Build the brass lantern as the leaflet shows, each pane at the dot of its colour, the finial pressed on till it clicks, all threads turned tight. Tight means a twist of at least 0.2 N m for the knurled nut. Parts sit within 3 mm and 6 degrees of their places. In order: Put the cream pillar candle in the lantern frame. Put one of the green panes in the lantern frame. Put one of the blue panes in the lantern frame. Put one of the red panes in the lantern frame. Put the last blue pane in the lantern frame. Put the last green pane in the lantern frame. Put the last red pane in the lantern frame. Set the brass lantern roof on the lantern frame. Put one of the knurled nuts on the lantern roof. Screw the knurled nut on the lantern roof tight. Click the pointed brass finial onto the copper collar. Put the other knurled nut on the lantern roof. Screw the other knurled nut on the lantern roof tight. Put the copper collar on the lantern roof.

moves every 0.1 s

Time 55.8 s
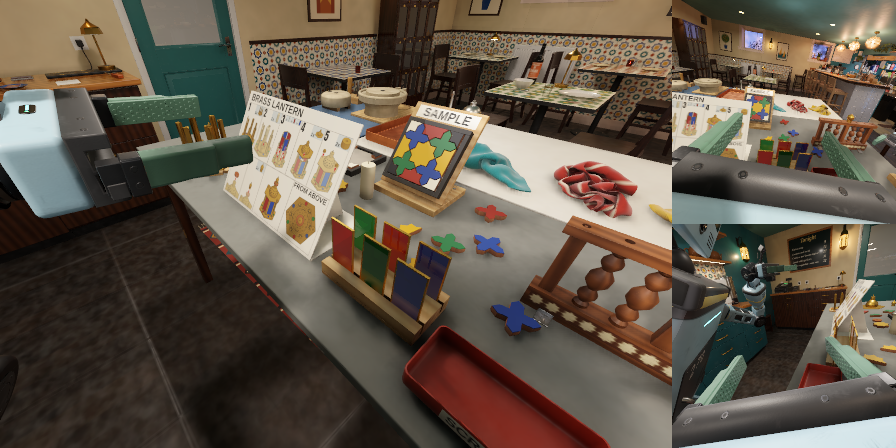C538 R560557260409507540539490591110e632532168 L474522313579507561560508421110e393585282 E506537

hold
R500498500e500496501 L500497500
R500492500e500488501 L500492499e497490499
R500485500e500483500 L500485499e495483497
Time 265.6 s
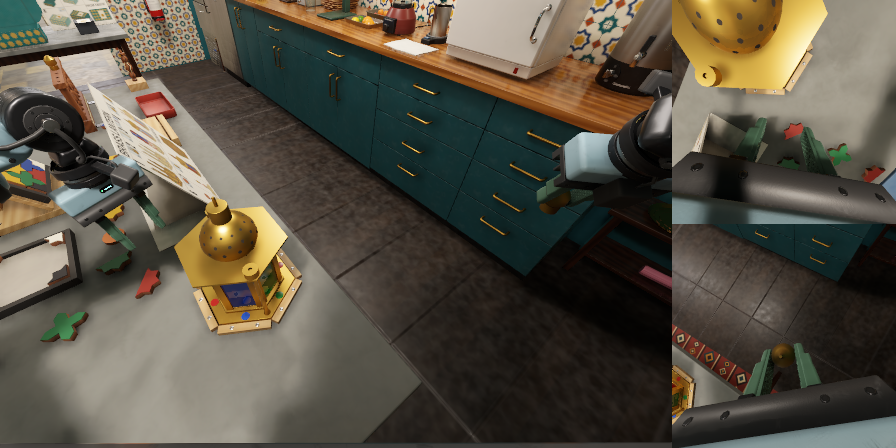C548 R582572324509589545598500481029e635527248 L414599330513599496446504416053e367546268 E500547

L473512490498468497500
L473513494498468496500
L473513498499468496500
L474513500500468497504
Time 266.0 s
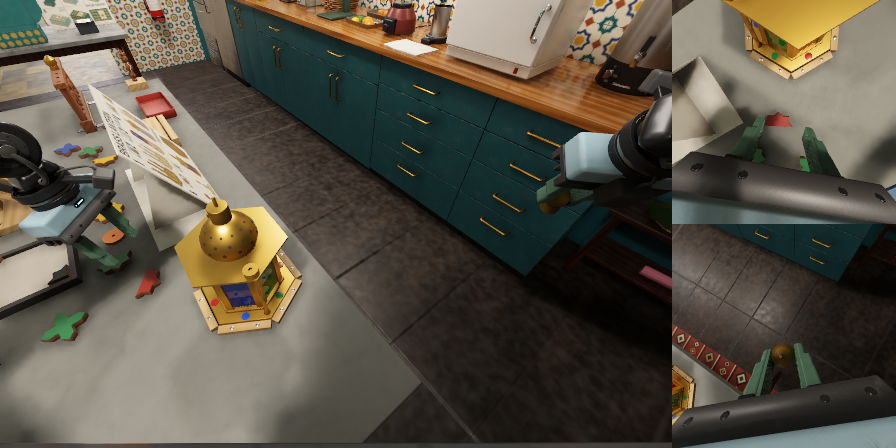C548 R582572324509589546598500481029e635527248 L402605329518598502493504400057e360548258 E500547

L475513503501468497500
L476512507501468497500
L476512511501468497500
L476512514502468497505e498499495
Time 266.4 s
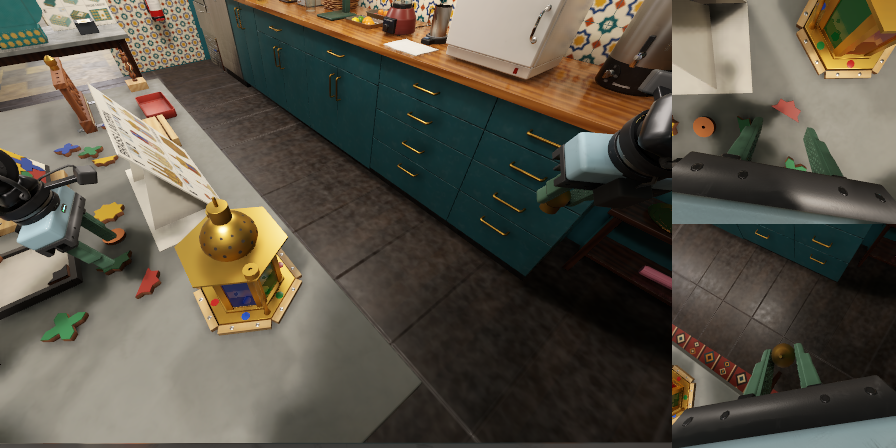C548 R582572324509589545598500481029e635527248 L392610333519597513541504409062e358550252 E500547

L477513516502468497500
L478512519503468498500
L479512521503468498500
L478511524503468498504
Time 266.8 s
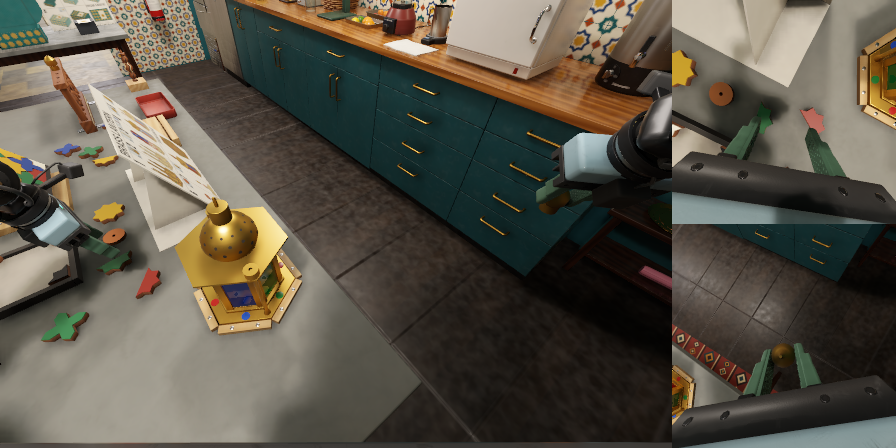C548 R582572324509589545598500481029e635527248 L382616342513596525580504440066e358551253 E500547

L478511526503468498500
L479512527504468498500
L479511527504468498500
L479511527504468498504
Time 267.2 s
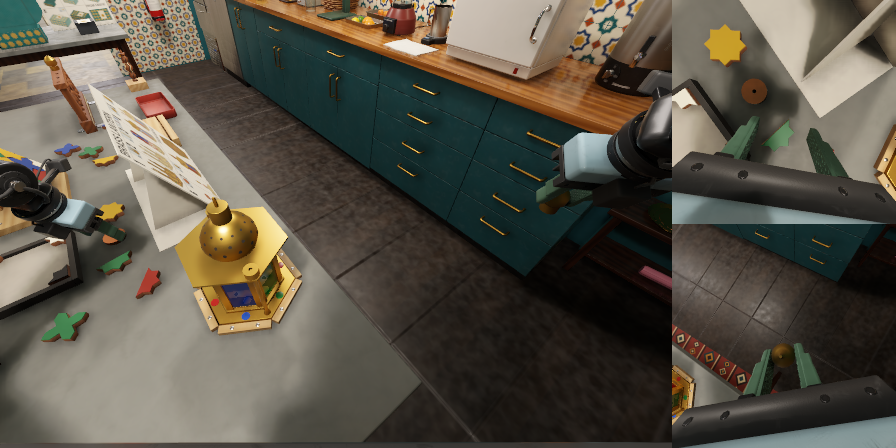C548 R582572324509589545598500481029e635527248 L373621354502594533599503486070e362554259 E500547

L478511526504467498500
L479511525503468499500e515504523
L482509522503473499500
L486506518503479499500
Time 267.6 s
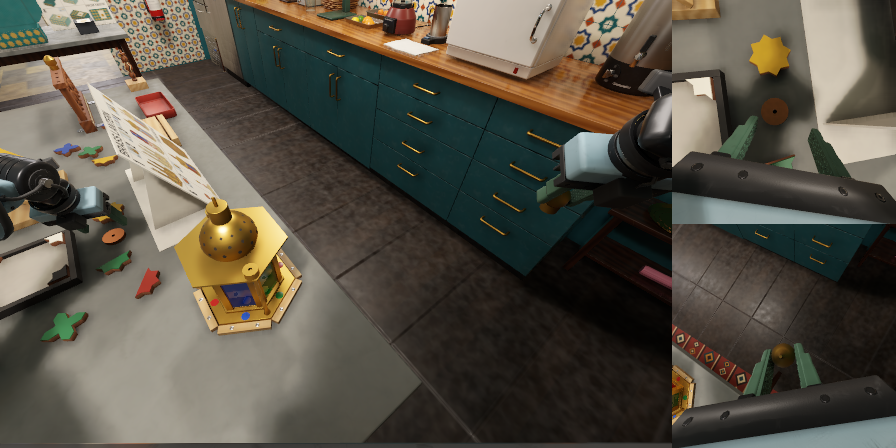C548 R582572324509589545598500481029e635527248 L365626364489593535596500530071e368556269 E500547

L492504509501488500500
hold
hold
hold
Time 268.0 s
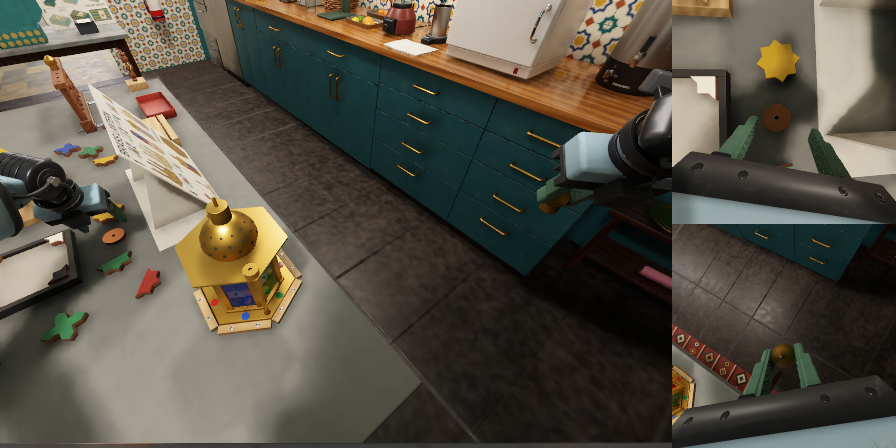C548 R582572324509589546598500481029e635527248 L364627366487593535593500536071e370557272 E500547

L497508497
L494517495
L493522498
L495521503
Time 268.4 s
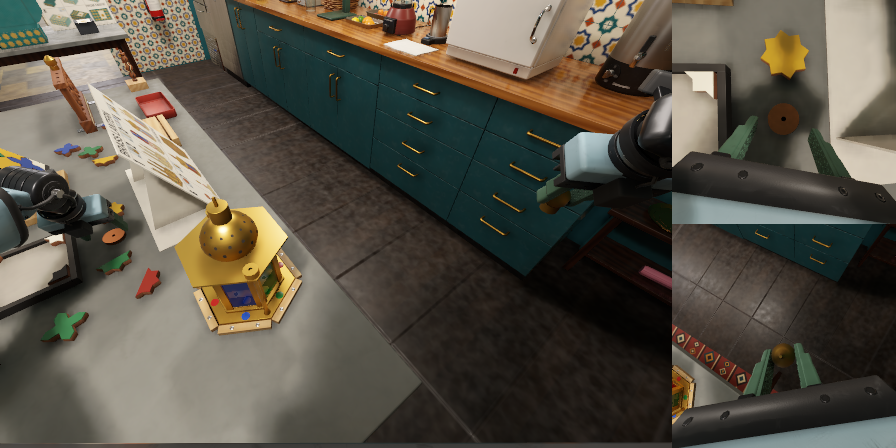C548 R582572324509589545598500481029e635527248 L361634365487593535593500536071e371560272 E500547

L497518505
L497515505
L498508503
L499502501
